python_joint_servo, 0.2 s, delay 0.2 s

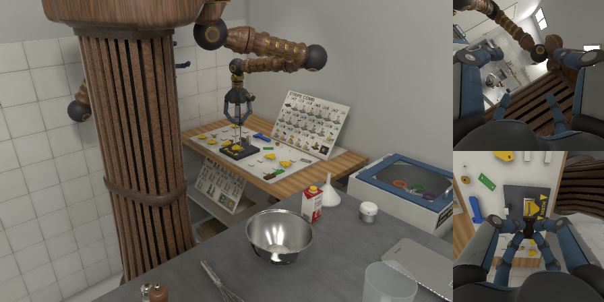R joints 49 76 -115 131 63 -81 -32, 455 -143 1060, 0 0 -100, -48 88 0, 24, tips 0 -22 176, 22 5 176, 4 22 176, -22 -5 176. L joints -48 -36 51 141 136 -82 130, 258 93 1388, -25 -92 30, 38 19 90, 138, tips 0 79 179, 78 0 179, 0 -79 179, -78 0 179. Torso joints 573. Base. Camera -1034 -995 1714, 76 48 -44, 52 -85 -2
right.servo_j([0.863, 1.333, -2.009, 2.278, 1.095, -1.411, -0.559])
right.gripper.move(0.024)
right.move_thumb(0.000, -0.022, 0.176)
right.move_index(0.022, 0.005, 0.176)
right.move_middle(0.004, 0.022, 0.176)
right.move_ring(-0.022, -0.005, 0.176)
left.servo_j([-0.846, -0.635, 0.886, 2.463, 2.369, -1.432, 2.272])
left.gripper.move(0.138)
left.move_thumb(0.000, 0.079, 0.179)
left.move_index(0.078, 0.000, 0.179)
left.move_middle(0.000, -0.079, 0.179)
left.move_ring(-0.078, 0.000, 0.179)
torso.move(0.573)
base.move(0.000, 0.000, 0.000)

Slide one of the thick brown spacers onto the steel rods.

right.servo_j([0.858, 1.330, -2.029, 2.265, 1.081, -1.394, -0.559])
right.gripper.move(0.009)
right.move_thumb(0.000, -0.016, 0.173)
right.move_index(0.010, 0.000, 0.170)
right.move_middle(0.000, 0.011, 0.170)
right.move_ring(-0.011, 0.000, 0.170)
left.servo_j([-0.845, -0.635, 0.884, 2.462, 2.368, -1.433, 2.270])
left.move_index(0.079, 0.000, 0.179)
left.move_ring(-0.079, 0.000, 0.179)
